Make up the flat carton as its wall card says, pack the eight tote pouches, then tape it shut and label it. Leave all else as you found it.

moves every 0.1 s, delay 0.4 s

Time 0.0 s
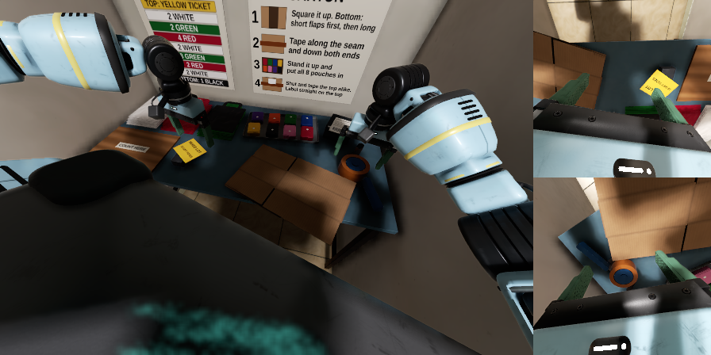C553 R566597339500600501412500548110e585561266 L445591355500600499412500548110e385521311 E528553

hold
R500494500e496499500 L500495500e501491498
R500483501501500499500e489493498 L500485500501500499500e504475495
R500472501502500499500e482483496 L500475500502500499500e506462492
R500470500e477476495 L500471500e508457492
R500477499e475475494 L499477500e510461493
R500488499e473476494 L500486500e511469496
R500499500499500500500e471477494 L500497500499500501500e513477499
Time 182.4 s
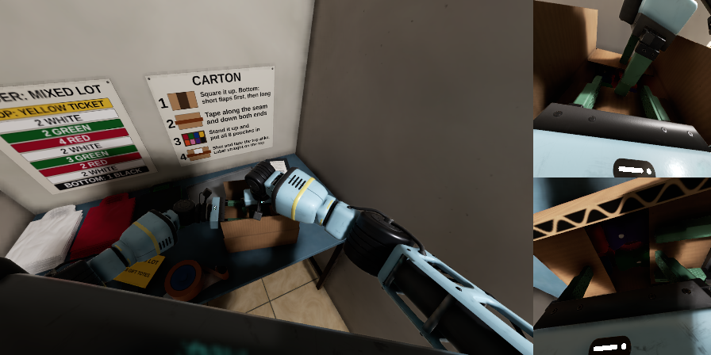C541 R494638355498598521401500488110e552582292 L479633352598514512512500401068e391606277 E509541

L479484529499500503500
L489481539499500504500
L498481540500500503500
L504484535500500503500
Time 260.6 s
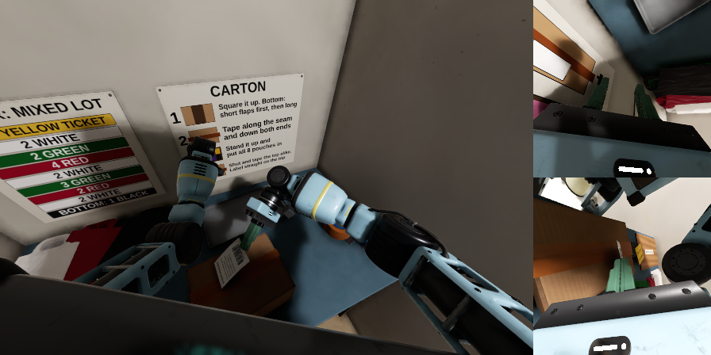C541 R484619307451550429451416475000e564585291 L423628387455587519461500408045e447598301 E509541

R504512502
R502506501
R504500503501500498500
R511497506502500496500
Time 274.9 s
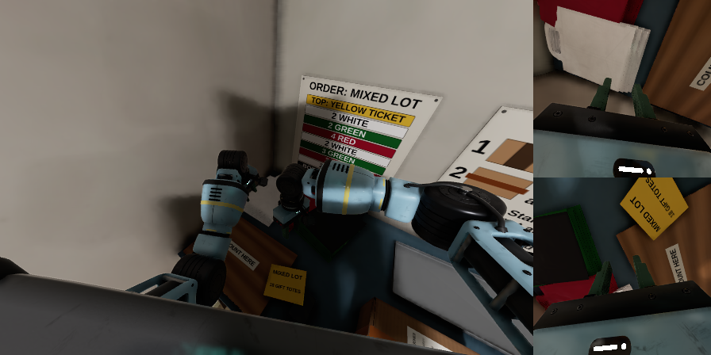C541 R525638332511599497423506437038e585565294 L486630370519595525442531425037e460610287 E509541

hold
hold
hold
hold
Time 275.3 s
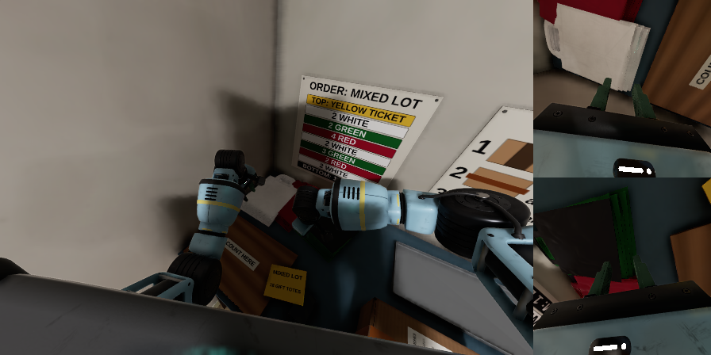C541 R541646340524595521428532438038e589566292 L484630370519595525443532424037e459610287 E509541

R504509497501500498500
R507519496502501497500
R508523495
R507519497502500498500e499507498
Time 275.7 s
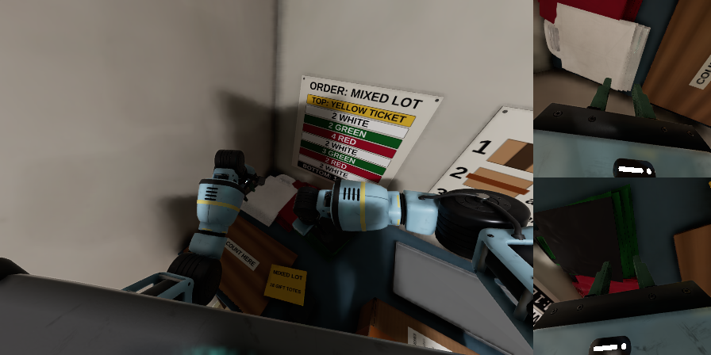C541 R541646340524595521428532439038e589566292 L484630370519595525443532424037e459610287 E509541

R504516498
R501512500
R500510500
R500507500
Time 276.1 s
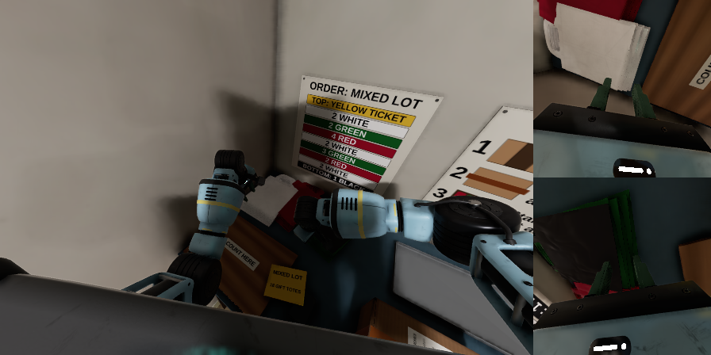C541 R544655338527593523428536440038e589570291 L484630370519595525443532424037e459610287 E509541

hold
hold
hold
hold
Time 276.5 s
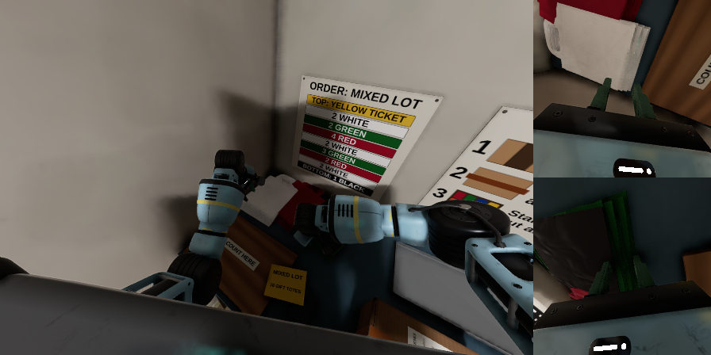C541 R544659338528593523429536440038e588573291 L484630370519595525443532424037e459610287 E509541

R501500500
R502501501500501501500
R502502502
R502503501
R500504500
R500504500
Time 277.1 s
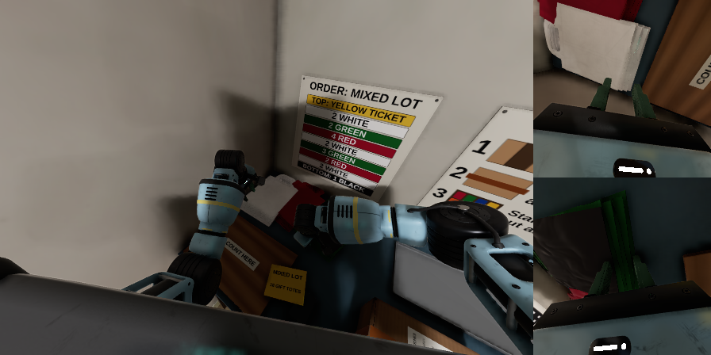C541 R544659338528593523429536440038e588573291 L484630370519595525443532424037e459610287 E509541

R500500500
hold
hold
hold
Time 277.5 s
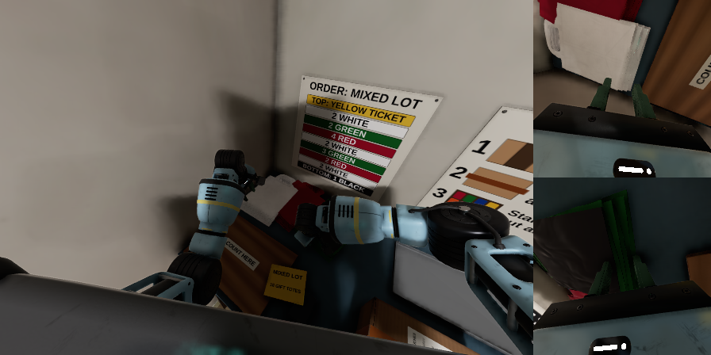C541 R545660339527593523428536441038e588573291 L484630370519595525443532424037e459610287 E509541

hold
hold
R501502500
R501502500499500499500
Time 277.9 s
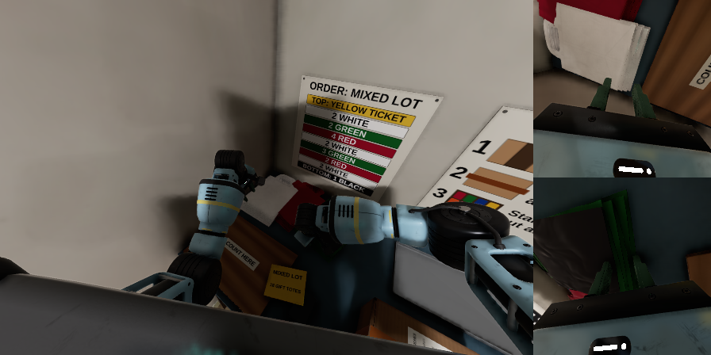C541 R545660339527593523428536441038e588573291 L484630370519595525443532424037e459610287 E509541

R504502496499499499500
R507502493500498500500
R509502491500498500500
R509502490500498500500
R509502490500498500500
R509502490500497499500
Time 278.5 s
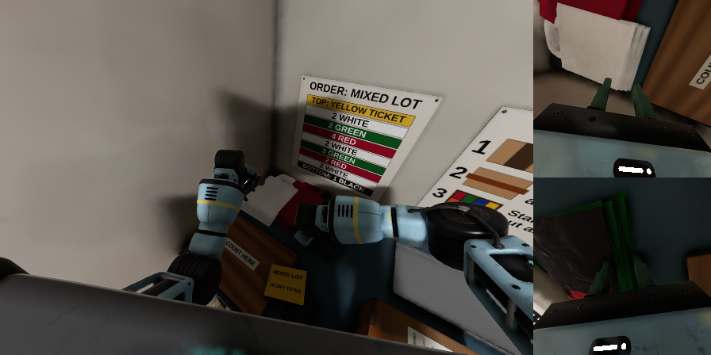C541 R546660337527593523429536439038e590573290 L484630370519595525443532424037e459610287 E509541

R509502490
R508502490499498500500
R506502494
hold
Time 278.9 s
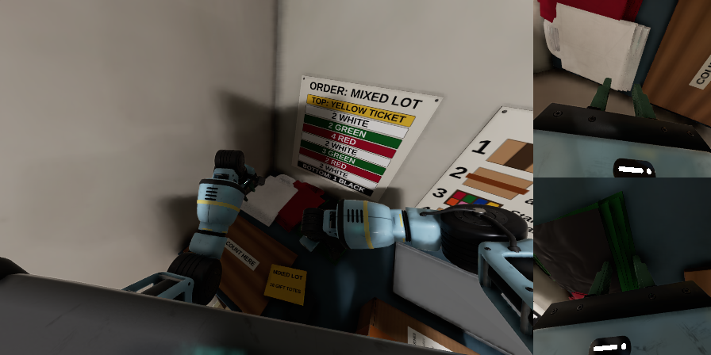C541 R549660334526593524430536438038e595572288 L484630370519595525443532424037e459610287 E509541

hold
R505489504498499501540
R510478509496499503540
R517481518493498506540
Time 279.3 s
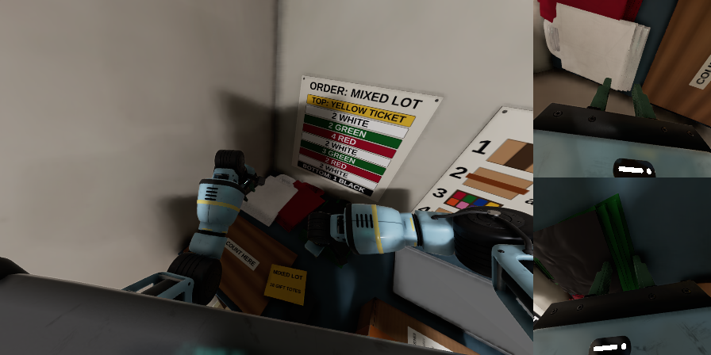C541 R551660331525594524432535436038e598572287 L484630370519595525443532424037e459610287 E509541

R521494524489497509529
R524499528488497511500
R524499528489497511500
R521501524490497510500e495502502
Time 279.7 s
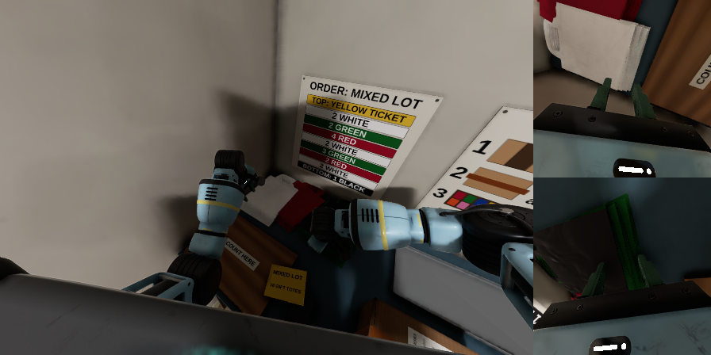C541 R554654334522595521432531433068e602568286 L484630370519595525443532424037e459610287 E509541

R516504518492497508500
R509508511496498505500
R503512504
R500509500
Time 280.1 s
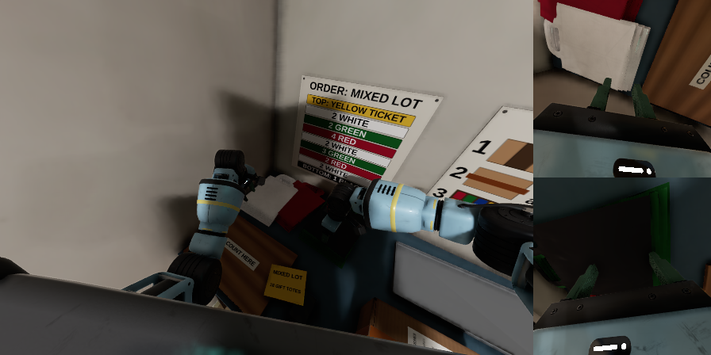C541 R564654345506600505432508427090e602568285 L484630370519595525443532424037e459610287 E509541

hold
R500500500
L500500500
hold
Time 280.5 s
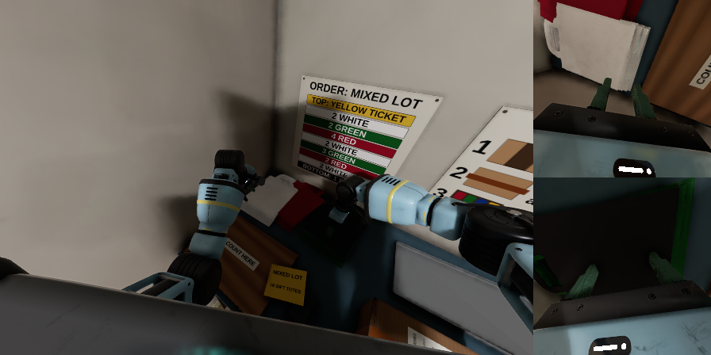C541 R568657349500600499433500425090e599571286 L484630370519595525443532424037e459610287 E509541

hold
hold
R500500501
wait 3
R499502500
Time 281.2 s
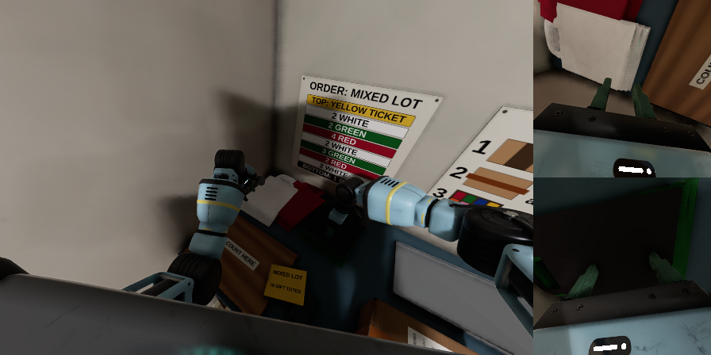C541 R568657349500600500433500425090e599571286 L484630370519595525443532424037e459610287 E509541

R499504500
R500505500
R500505499
R500506499
R500506499
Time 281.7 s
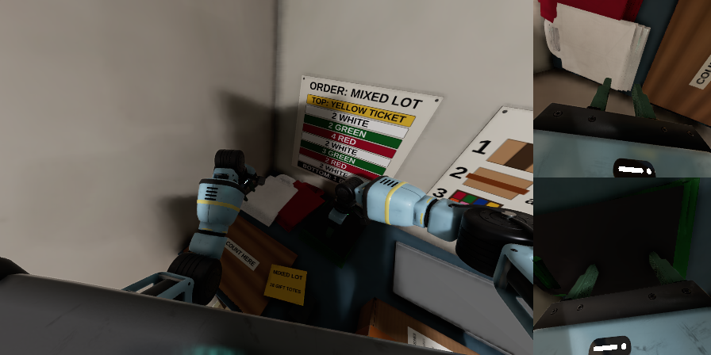C541 R567658349500600500433500425090e599572286 L484630370519595525443532424037e459610287 E509541

R499507499
R500500500
hold
hold
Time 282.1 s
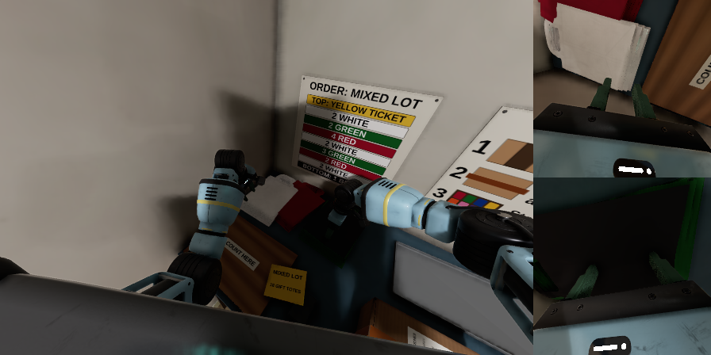C541 R568660349500600500433500425090e598573286 L484630370519595525443532424037e459610287 E509541

hold
hold
hold
R503501495
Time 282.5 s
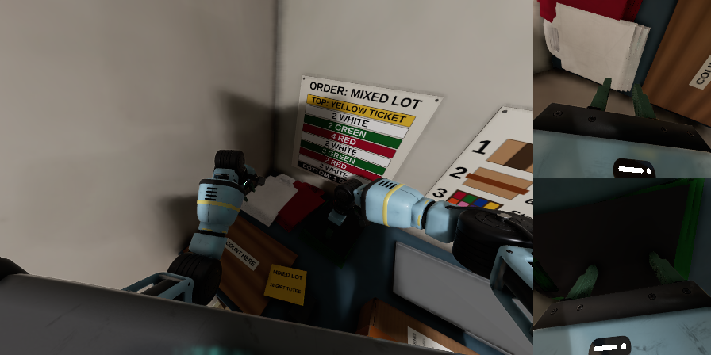C541 R567660349500600500433500425090e598573286 L484630370519595525443532424037e459610287 E509541

R507501490499499500500
R510502488
R510502488500499500500
R510502488500499500500
R510502489
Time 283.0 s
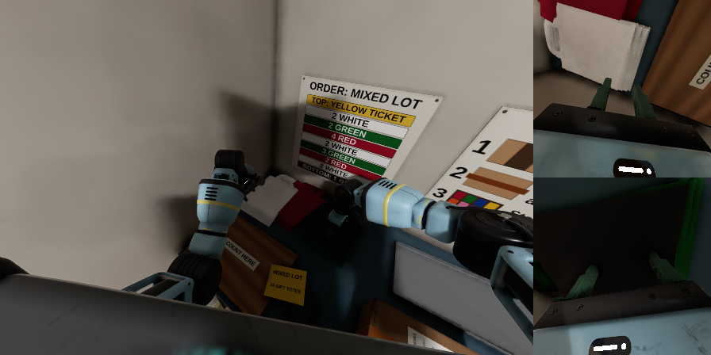C541 R568659348500600500434500425090e601573285 L484630370519595525443532424037e459610287 E509541

R507502493
hold
hold
hold
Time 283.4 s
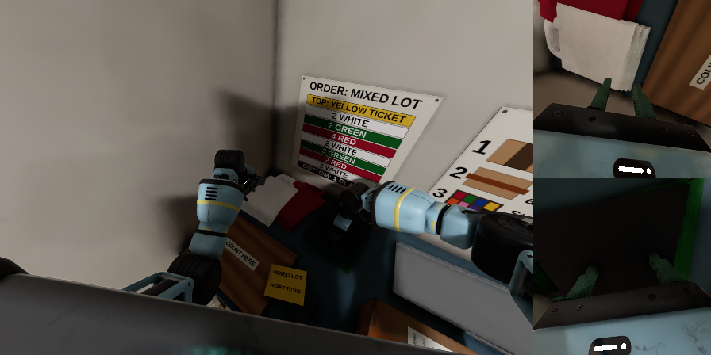C541 R572660344500600500435500424090e606572282 L484630370519595525443532424037e459610287 E509541

R507502493500499500500
R512502486500498500500
R515502483499497500500
R515502484499497500500
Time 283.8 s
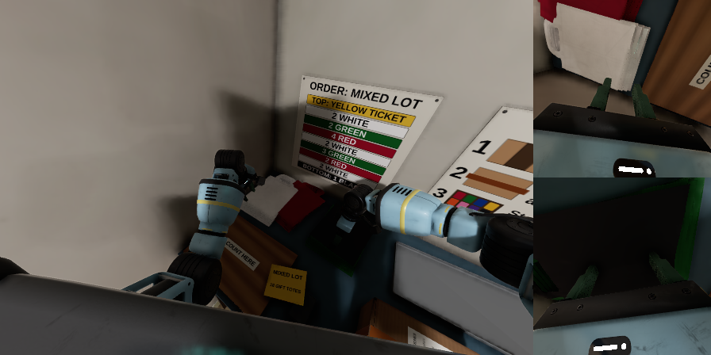C541 R573660343500600500435500424090e607572282 L484630370519595525443532424037e459610287 E509541

R515502484499498500500
R515502483500498500500
R515502483500498500500
R514499484499498500500e513493489
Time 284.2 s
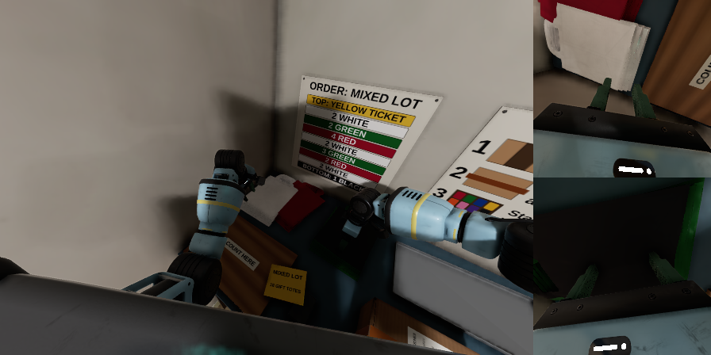C541 R579660336500600500438500421090e613571277 L484630370519595525443532424037e459610287 E509541

R506484493500499501500e511487493
R495470505501500502500
R479475520504502504500
R467489533506504507500
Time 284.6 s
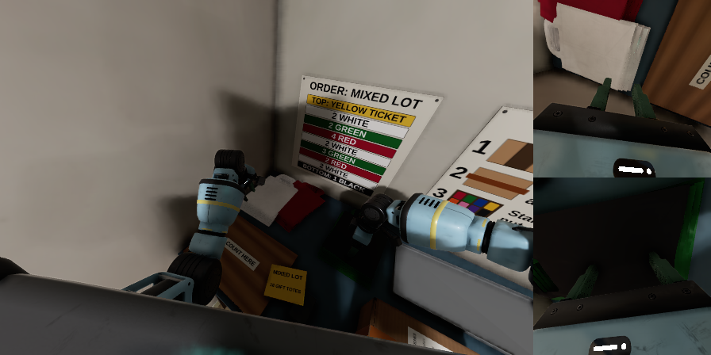C541 R584659330500600500440500420090e619569272 L484630370519595525443532424037e459610287 E509541

R461499539507505509500
R460500540508505509500
R460500539509505509500e473508519
R460499540509505509500
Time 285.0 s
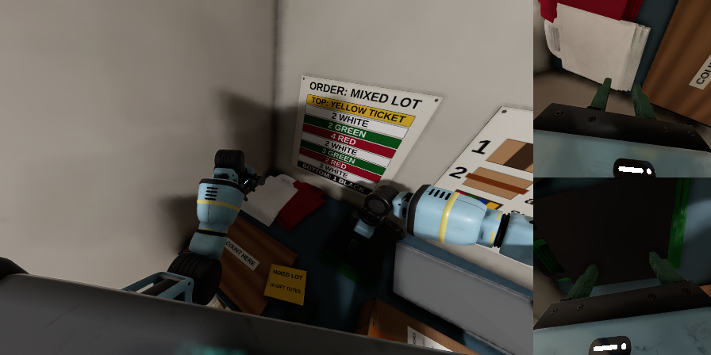C541 R576650338494600506438501421090e618566274 L484630370519595525443532424037e459610287 E509541

R460499541509505509500
R460500540508505509500
R460499540508505509500
R461499539509505509500
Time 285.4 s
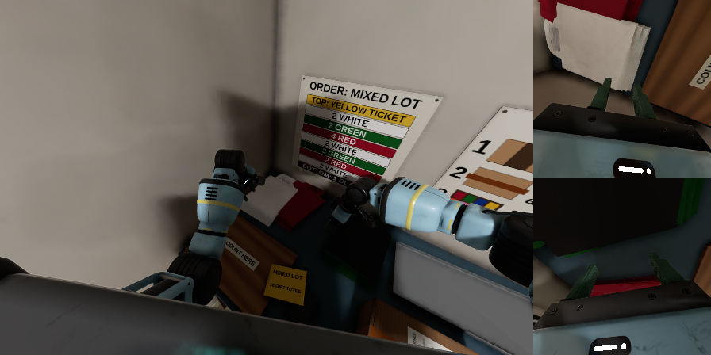C541 R559650355481597518432501426090e606571283 L484630370519595525443532425037e459610287 E509541

R466503533508504507500
R474507526506504506500 L500500500
R485513516
R495518506502501501500
